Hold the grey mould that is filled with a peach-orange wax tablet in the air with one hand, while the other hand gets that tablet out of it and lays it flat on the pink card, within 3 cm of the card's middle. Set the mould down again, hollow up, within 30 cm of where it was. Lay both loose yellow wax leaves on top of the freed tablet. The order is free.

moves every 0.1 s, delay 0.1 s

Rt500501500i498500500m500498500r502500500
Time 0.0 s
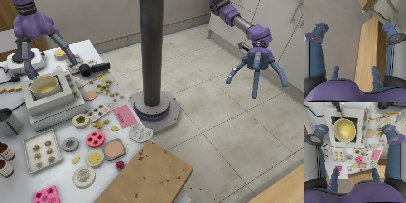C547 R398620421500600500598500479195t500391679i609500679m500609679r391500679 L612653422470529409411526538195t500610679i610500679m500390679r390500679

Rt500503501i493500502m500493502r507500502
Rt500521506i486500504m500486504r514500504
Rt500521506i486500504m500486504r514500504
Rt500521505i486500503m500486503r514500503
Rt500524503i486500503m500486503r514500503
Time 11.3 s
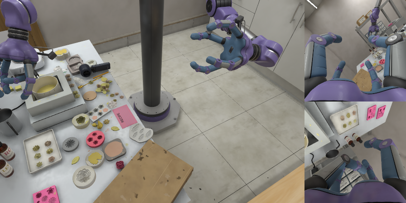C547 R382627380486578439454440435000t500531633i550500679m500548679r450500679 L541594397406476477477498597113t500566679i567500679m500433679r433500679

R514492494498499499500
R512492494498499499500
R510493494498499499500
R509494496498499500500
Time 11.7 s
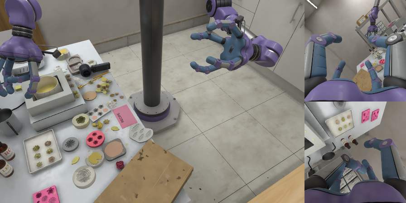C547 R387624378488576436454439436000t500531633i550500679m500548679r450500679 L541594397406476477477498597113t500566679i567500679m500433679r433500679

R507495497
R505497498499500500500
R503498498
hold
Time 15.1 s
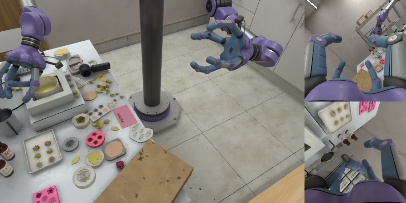C547 R381634381480560423456424452000t500531633i550500679m500548679r450500679 L541594397406476477477498597113t500566679i567500679m500433679r433500679

R512506498496502501500
R513505498496502501500
R515504498
R516503498497502500500
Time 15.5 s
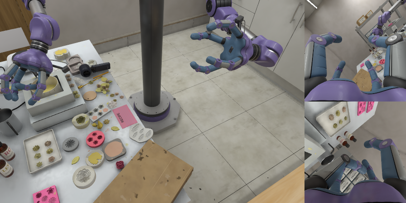C547 R386636380478557421456422456000t500531633i550500679m500548679r450500679 L541594397406476477477498597113t500566679i567500679m500433679r433500679

R516502497497502501500
R517502497497502501500
R518500497497502500500
R518500497498502500500
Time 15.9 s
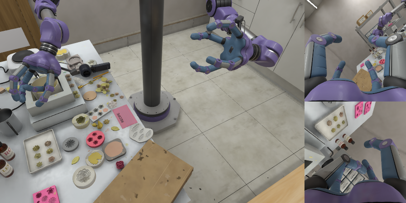C547 R393636379475554419455420461000t500531633i550500679m500548679r450500679 L541594397406476477477498597113t500566679i567500679m500433679r433500679

R518499497498502500500
R518498497498502500500
R518497498
R517496498498501500500
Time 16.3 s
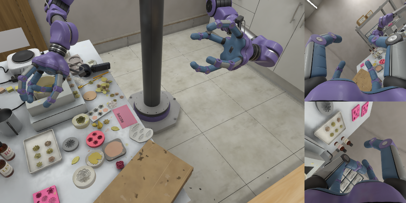C547 R400635378473552419454419463000t500531633i550500679m500548679r450500679 L541594397406476477477498597113t500566679i567500679m500433679r433500679

R516497498498502500500
R515496498
R515496498499501500500
R513496499499501500500
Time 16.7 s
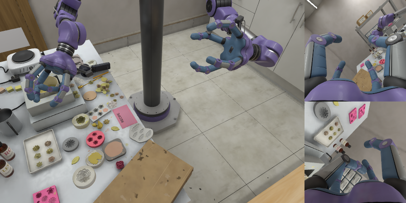C547 R407634377472550418453418466000t500531633i550500679m500548679r450500679 L541594397406476477477498597113t500566679i567500679m500433679r433500679

R512497499499501500500
R511497499499501500500
R510497499
R508497499500501500500
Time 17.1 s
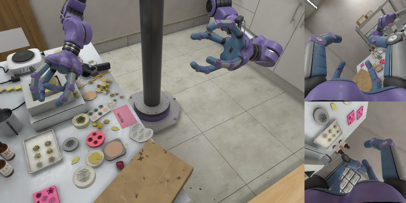C547 R412632377470549418453418468000t500531633i550500679m500548679r450500679 L541594397406476477477498597113t500566679i567500679m500433679r433500679

R506498499
R504498500
R503499500
hold
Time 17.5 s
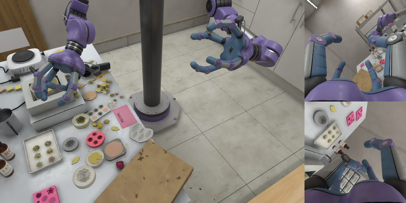C547 R414631376470549419453418468000t500531633i550500679m500548679r450500679 L541594397406476477477498597113t500566679i567500679m500433679r433500679

R501500500
hold
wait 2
R506506497501502500500
R514512495502503501500
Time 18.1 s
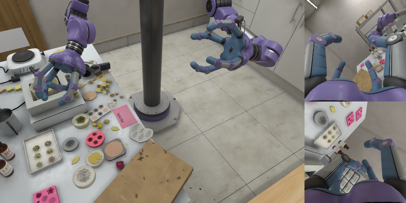C547 R414632376470549419453418468000t500531633i550500679m500548679r450500679 L541594398406476477477498597113t500566679i567500679m500433679r433500679

R522518492503504502500
R526522491504505502500
R532528488506507502500
R537532486507508502500
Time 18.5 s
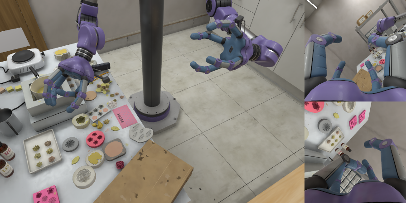C547 R423640373463553423452419466000t500531633i550500679m500548679r450500679 L541594397406476477477498597113t500566679i567500679m500433679r433500679

R540534486508508503500
R541535486508508503500
R543534486507507503500
R544532486507506503500
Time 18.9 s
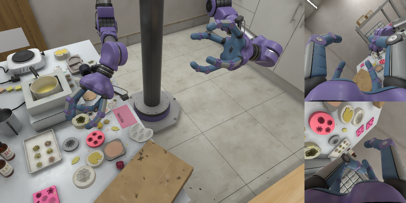C547 R439655367453559435451421463000t500531633i550500679m500548679r450500679 L541594397406476477477498597113t500566679i567500679m500433679r433500679

R542530488507506503500
R539527489506505502500
R534525491505504502500
R528523492505504502500
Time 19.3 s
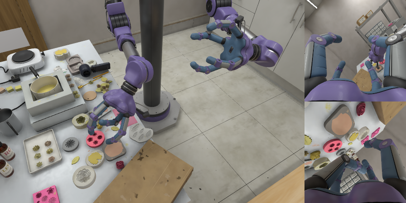C547 R456667363445563445452422460000t500531633i550500679m500548679r450500679 L541594397406476477477498597113t500566679i567500679m500433679r433500679

R519523495504503501500
R511522497
R504521499
R501516500
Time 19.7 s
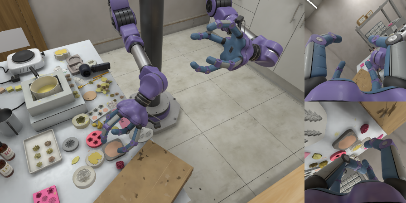C547 R463676361442564449452423458000t500531633i550500679m500548679r450500679 L541594398406476477477498597113t500566679i567500679m500433679r433500679

R500509500500500500500
hold
hold
hold
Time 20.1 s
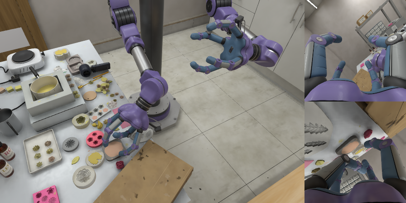C547 R463680361442564449452423458000t500531633i550500679m500548679r450500679 L541594397406476477477498597113t500566679i567500679m500433679r433500679

R499503501
R499507501
R499509501
R500508500
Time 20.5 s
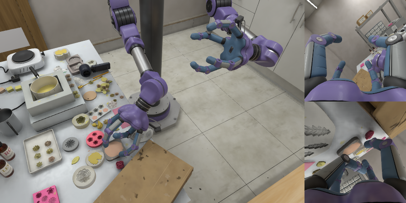C547 R463682361442564449452423458000t500531633i550500679m500548679r450500679 L541594397406476477477498597113t500566679i567500679m500433679r433500679

R500507500
R500505500
R500503500
hold
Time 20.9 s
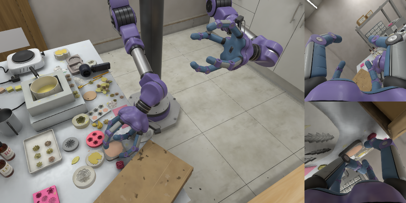C547 R463684362442564449452423458000t500531633i550500679m500548679r450500679 L541594397406476477477498597113t500566679i567500679m500433679r433500679

hold
hold
Ri493500501r507500501
hold
Ri493500500r507500500
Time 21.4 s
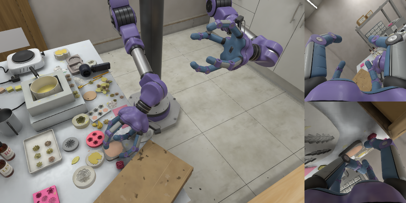C547 R463684361442564449452423458000t500531633i547500680m500548679r453500680 L541594397406476477477498597113t500566679i567500679m500433679r433500679

Ri491500499r509500499
Rr509500499
Ri492500499r510500498
Ri489500497r512500497
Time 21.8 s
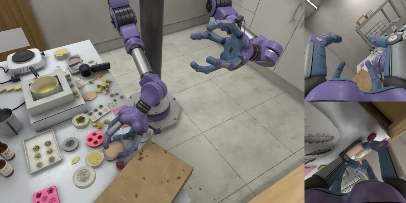C547 R463684361442564449452423458000t500531633i543500681m500548679r457500681 L541594397406476477477498597113t500566679i567500679m500433679r433500679

Ri487500496r513500496
hold
Ri487499496r513499496
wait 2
R500495500
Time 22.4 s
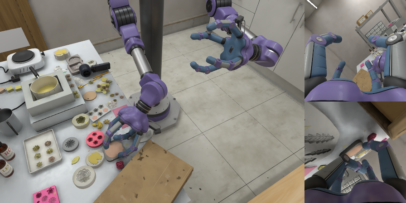C547 R463684361442564449452423458000t500531633i543500681m500548679r458500681 L541594397406476477477498597113t500566679i567500679m500433679r433500679

R500490500
R500483500
R500480500
R500475500
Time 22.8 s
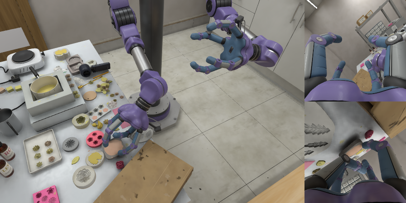C547 R463678362442564449452423458000t500531633i543499681m500548679r458499681 L541594397406476477477498597113t500566679i567500679m500433679r433500679

R501471500500500499500
R503467502500500496500
R504464506500499493500
R507461510499498489500
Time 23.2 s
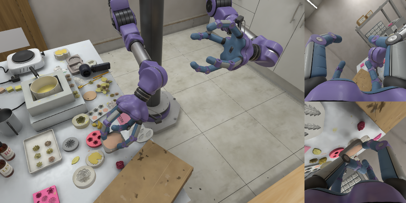C547 R464665363446567449448426458000t500531633i543499681m500548679r458499681 L541594397406476477477498597113t500566679i567500679m500433679r433500679

R509462513499498486500
R511461515499497484500
R512461516499496482500
R513460517499496481500 L497500501500501500500
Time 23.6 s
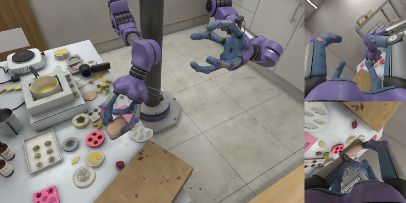C547 R469649369466576445434439456000t500531633i543499681m500548679r458499681 L541594397406476477477498597113t500566679i567500679m500433679r433500679

R513460517499496481500 L495501502
R513461517499496482500 L493501503500502500500
R513461516499495482500 L492502504500502500500
R513461516500495481500 L490502504500503500500
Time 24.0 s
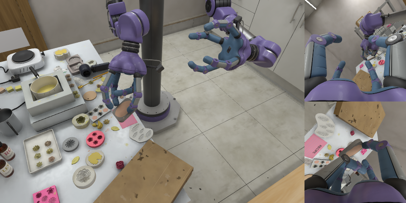C547 R476632376490581442424457452000t500531633i543499681m500548679r458499681 L538594399405476480480498598113t500566679i567500679m500433679r433500679

R512461516500495481500 L489503504500503500500
R513461516499496481500 L487502504500503500500
R514461516499495481500 L485501504500503500500
R513461517500495481500 L484500502500503500500
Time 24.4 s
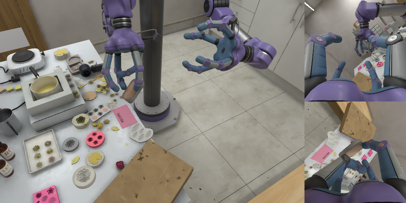C547 R482616383516579441418477447000t500531633i543499681m500548679r457499681 L533595401404476484484498599113t500566679i567500679m500433679r433500679

R513461517500495481500 L485499501
R514461517500495480500 L487498500
R515461517499495480500 L488497499
R517462517500495480500 L490497498
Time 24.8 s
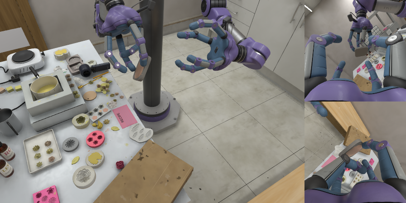C547 R489599391540571442419498442000t500531633i543499681m500548679r457500681 L527594401404476485485498599113t500566679i567500679m500433679r433500679

R522466518500494481500 L493498499
R529474517500495484500 L496499499
R535484514500497488500 L498500500
R538495510500498493500
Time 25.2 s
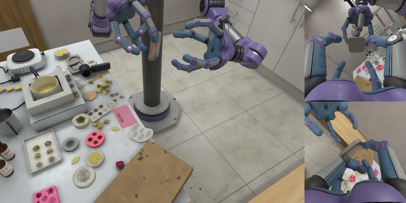C547 R501587398558559445424516437000t500531633i543499681m500548679r457500681 L525594400404476485485498599113t500566679i567500679m500433679r433500679

R535504507
R530507505
R526507504
R520505503
